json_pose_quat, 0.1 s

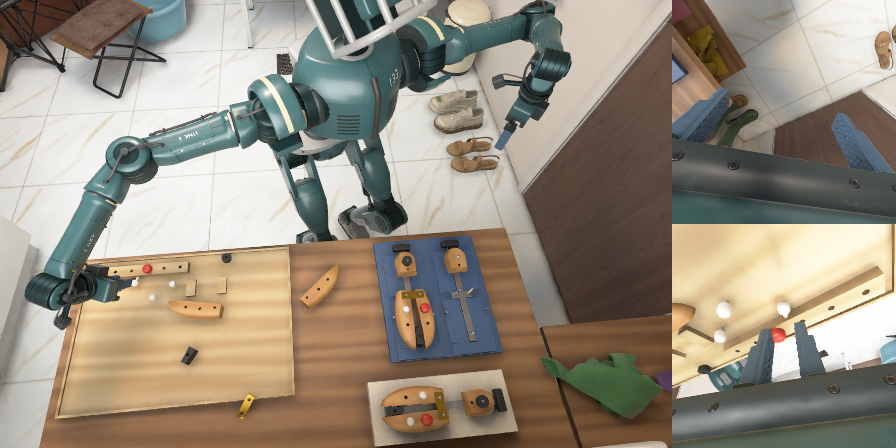R 129 -713 839, -29 31 -90, -72 -69 -1, 23. L 317 321 981, -1 0 -100, -39 92 0, 110. Base. Camera 666 -434 1756, -39 25 -89, 51 86 2
{"right": {"position": [0.129, -0.713, 0.839], "rotation": [0.088, -0.898, 0.381, 0.199], "gripper": 0.023}, "left": {"position": [0.317, 0.321, 0.981], "rotation": [0.004, 0.199, -0.980, 0.001], "gripper": 0.110}, "base": [0.000, 0.000, 0.000]}

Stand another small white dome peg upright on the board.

{"right": {"position": [0.129, -0.715, 0.817], "rotation": [0.084, -0.898, 0.384, 0.200]}, "left": {"position": [0.317, 0.322, 0.981]}}
